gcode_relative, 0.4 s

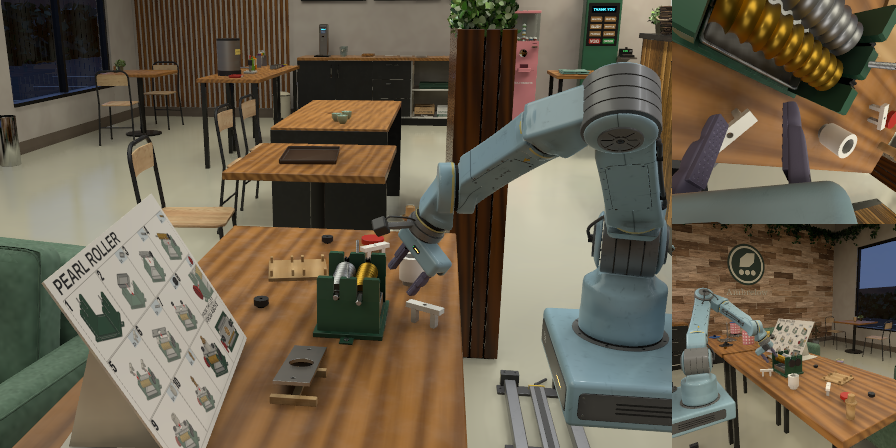R 471 43 111, 52 -25 -82, 58 -60 55, 52. Base. Camera 399 1298 547, 14 -95 -27, -99 -14 0

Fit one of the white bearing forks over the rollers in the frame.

G91 G1 X-23.5 Y-1.3 Z-3.8 A8.6 B4.3 C-21.2 S52.4
